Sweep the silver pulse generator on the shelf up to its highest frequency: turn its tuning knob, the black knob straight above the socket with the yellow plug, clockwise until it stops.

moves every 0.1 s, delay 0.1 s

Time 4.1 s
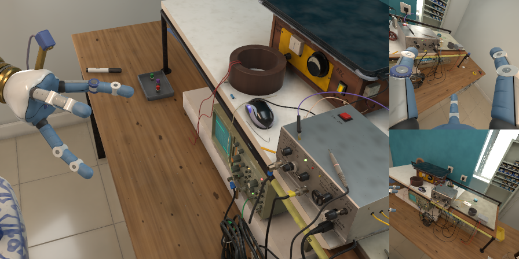C542 R467603372591518463461507408142t500418647i571541647m429541647e396588315

hold
R504502499499499502500t500506500i495497500m505497500
R511505498497498504500t500512500i490494500m510494500
R519509496495496507500t500511500i490494500m510494500
R526513495493495509500t500509499i491495499m509495499
R530516493491493510500t500506500i491495500m509495500
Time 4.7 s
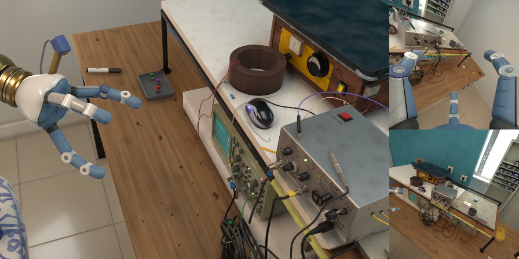C542 R473606371591523466465499406124t500430647i560535647m440535647e397589314

R533519494489490511500t500505500i490495500m510495500
R534520494489489510500t500506500i490494500m510494500
R533520495488488509500t500507500i490494500m510494500
R531521497488487507500t500508500i490494500m510494500e512514487
R530521497488486506500t500508500i490494500m510494500e512515487
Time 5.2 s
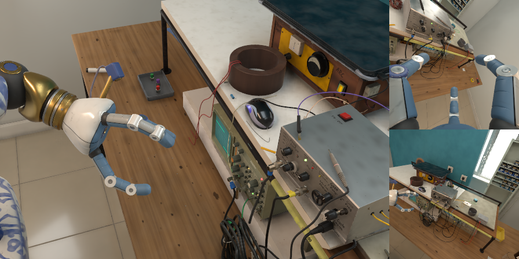C542 R491617368591533475484474405095t500440647i546527647m454527647e402594309

R528521497488486505500t500508500i490494500m510494500e510515488
R526520499488486503500t500508500i490494500m510494500e508514488
R525519500488485501500t500508500i489494500m511494500e508514489
R524519500488485500500t500511500i489494500m511494500e507514488
R523518500488485499500t500512500i489494500m511494500e507514489
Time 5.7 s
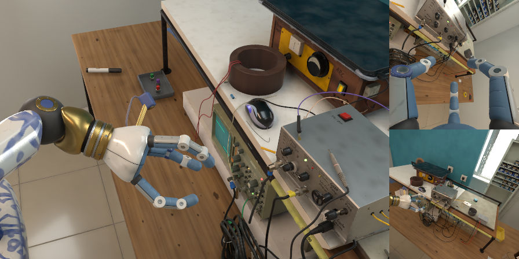C542 R504626368593535489506455411067t500451647i533519647m467519647e407601304

R522517501488485498500t500512500i489494500m511494500e506514489
R520517501488485496500t500512500i490494500m510494500e506515489
R518516502488485495500t500513500i495497500m505497500e506516489
R517515503489485494500t500513500i496497500m504497500
R517514503490486493500i498499499m502499499
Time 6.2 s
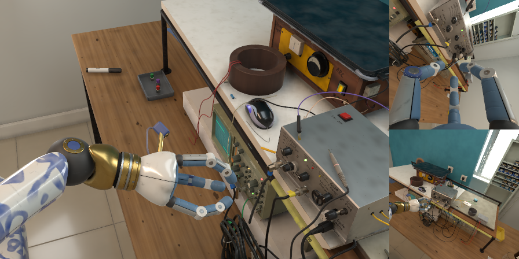C542 R516635368595530506525435428032t500470647i518510647m482511647e411609298

R515513503490486492500t500507497i488493495m512493495
R514513505491486491500t500503500i499499500m501499500
R513512505491487489500t500505498i495497497m505497497
R512511505492487488500t500512495i488493492m512493492
R510509505493488489500t500499500i501501500m498501500
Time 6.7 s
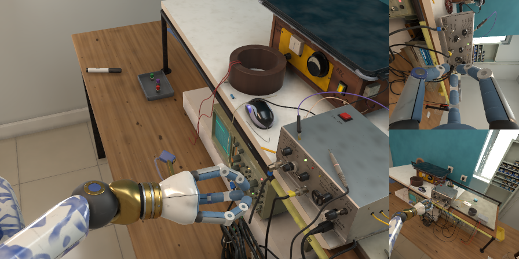C542 R525643371595516526528418451012t500483645i511506644m489506644e415619293

R509508505494490490500t500497503i507504504m493504504
R507506505496492491500
R505504504497493492500
R503502502498495494500
R501501501
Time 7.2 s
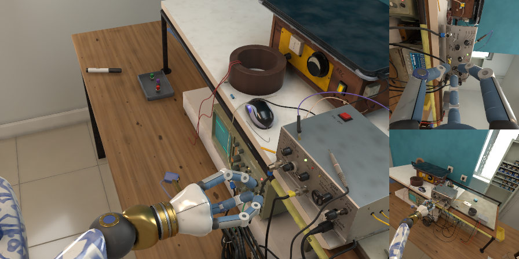C542 R529646374592504540521410463019t500482647i515508647m485508647e419634288

hold
hold
R501499500
R507497501500500499500
R514495502
R520493503e511503509
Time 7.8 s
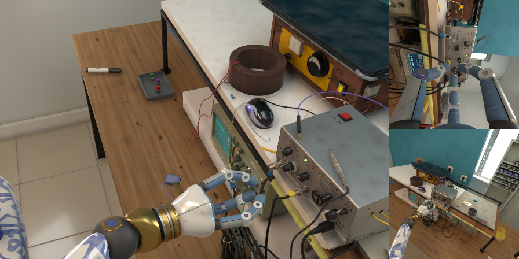C542 R530645374591503541519409463019t500482647i515509647m485509647e420636288

R524492504500500499500e514504512
R526493505501500499500e515503514
R526494506501500499500
R522496506
R517497506500501499500
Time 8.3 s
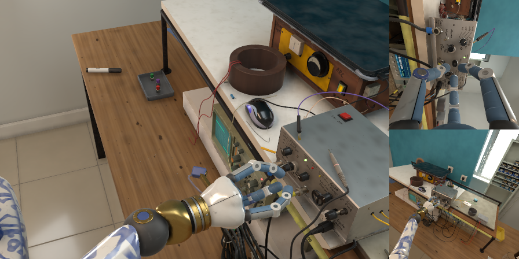C542 R543642376591501541518409462019t500482647i515509647m485509647e427638295

R513498506
R511499505
R508500503
R506500502
R504500502
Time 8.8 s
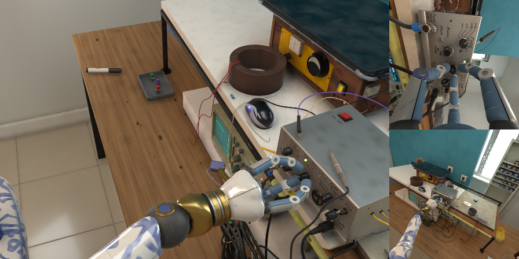C542 R550641379591500540517409462019t500482647i515509647m485509647e432638300

hold
R501500500
hold
hold
hold
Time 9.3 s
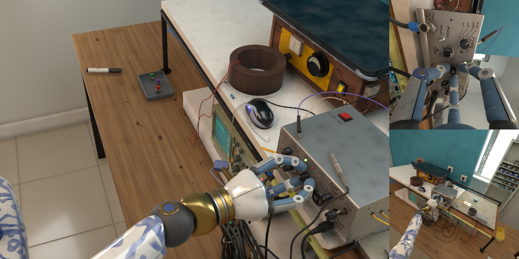C542 R551641379591500540517409462019t500482647i515509647m485509647e433638301

Rt500504500i497499500m503499500
R500501499t500506500i495498500m504498500
Rt500506500m505497500
Rt500500499i495497500m505497500
Ri500499500m502498500
Rt500508496i493496496m506497496
Rt500514494i487493492m511494492
Rt500517493i482490489m516492490
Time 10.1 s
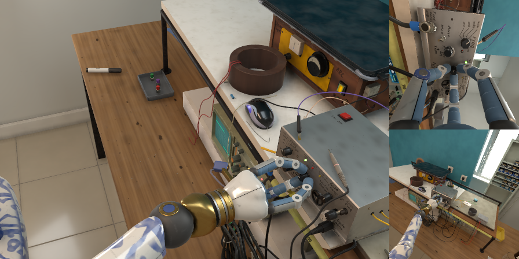C542 R551641379591500540517409462012t500485647i512507647m489506647e433639301

Ri483490489m515491490
R500499499503500501500
R500499500518500508500
R500498500534500515500
R500498500542501518500e505531497
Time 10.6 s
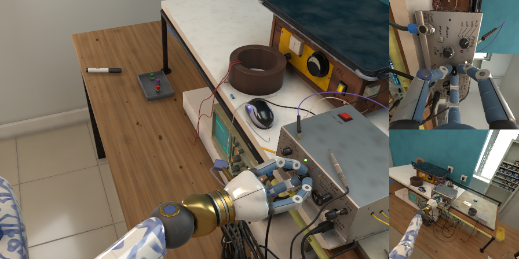C542 R552642379591500541521414453009t500487647i511507647m490506646e433641301

R499498500543501519500e505535498
R499498501543500519500
R500498501540500518500e505535503
R500498500525500511500
hold
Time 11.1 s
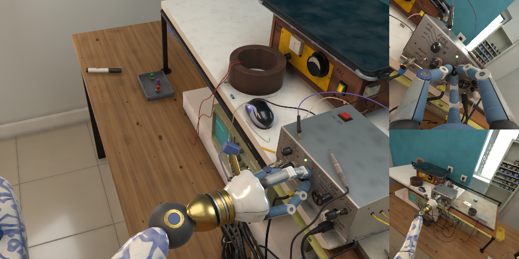C542 R552642379591500541539474412009t500488647i510507646m489506646e435657300

R500498500501500500500t500514493i485489490
hold
hold
R498499499t500511495i489491493m512493493
R497499498t500504499i496497498m504498498
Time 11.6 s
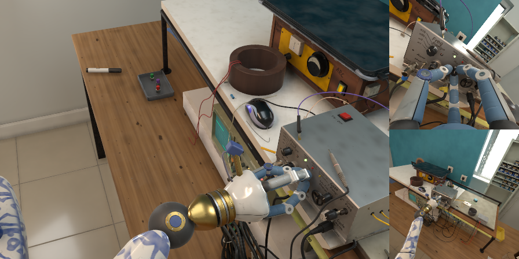C542 R552642379591500541541490409009t500488647i510507646m489506646e435659300

R496499498t500499500i501500500m499500500
R496500498497501498500t500499500i501501500m499501500
R497500498483500492500t500499499i502501499m499501499
R499501499467500485500t500498499i502502499m499501499
R500501499459500481500t500497499i503502500m497502500
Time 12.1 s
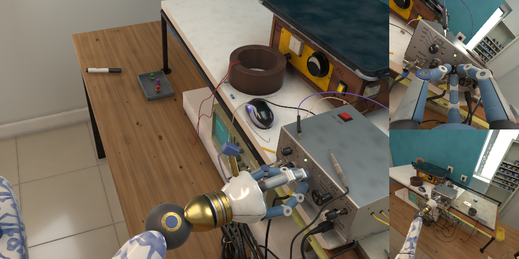C542 R550642378591500541540479411014t500485648i512508647m487507647e434657299

R500501499457500480500t500497499m498501500e495469500
R500500499457499481500t500498500
R500500499460499482500i501500500
R501499500475500489500
R503500501i501499500
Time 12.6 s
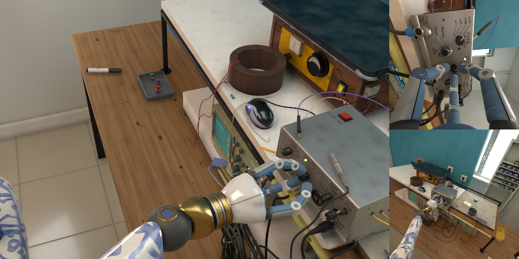C542 R550642378591499541522417449020t500482647i514510646m485509646e432641299

R503500502499500500500t500501500e501499502
Re501503500
hold
hold
Rt500503500i498499501m501499501
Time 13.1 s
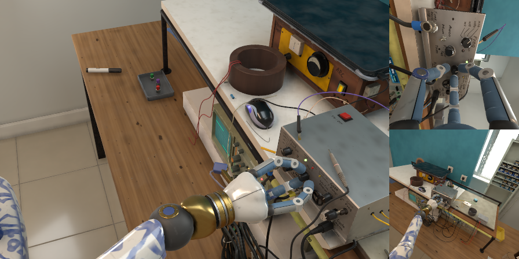C542 R551642379591500541517409462019t500482647i515509646m485509646e433640300

Rt500505500i496498501m503498501
Rt500505500i496497500m504498500
Rt500506500i499499500m505497500
Rt500500499i500500499m505497500
Rt500500499m505497500
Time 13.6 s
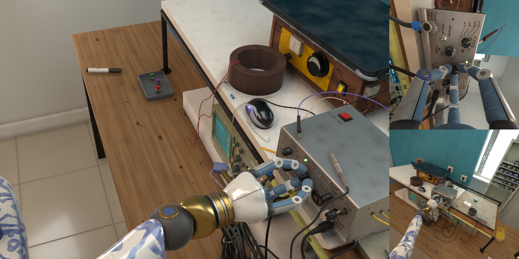C542 R551642379591500541517409462012t500487648i514508648m489506647e433640300

Rt500505498i494496497m504498498
Rt500511496i488493494m509495494
R500499500502500501500t500513495i485492493m511494492
R500499500517500508500i486492493
R499499500534501515500t500511495
R499499500542501519500e505532497
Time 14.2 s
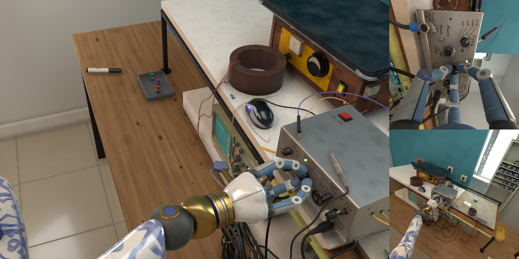C542 R551642379591500541521414453009t500488647i513508647m491505646e433641300

R499498501543500520500
R500498501543500519500t500512494i485491492m512493492
R500498500540500517500m513493492e505535503
R500498500525500511500t500514493i485490491m515492490
Rt500515492i483490489m517491489
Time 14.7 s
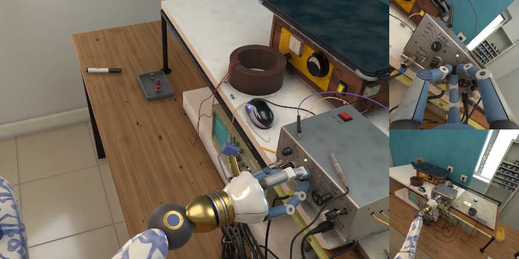C542 R551642379591500541540482410009t500488647i512507647m490505646e435658300

R500498500501501500500
Ri483490490
Ri484489490
Rt500511495i488492493m512493493
R499498499t500504498i496497498m504498498
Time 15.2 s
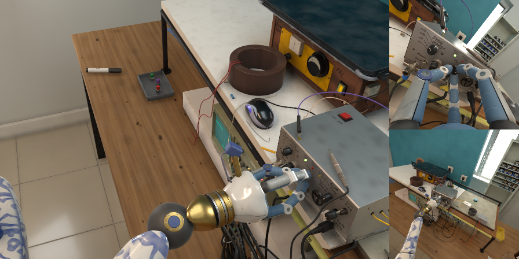C542 R551642379591500541540491409009t500488647i512507647m490505646e435660300

R498498498t500499500i500501500m499500500
R497498498t500499500i501501500m499501500
R497498498497500498500t500499500i502501500m499501500
R498500499483500492500t500499499i503501500m499501499
R499501499467499485500t500497499i504502500m498502499
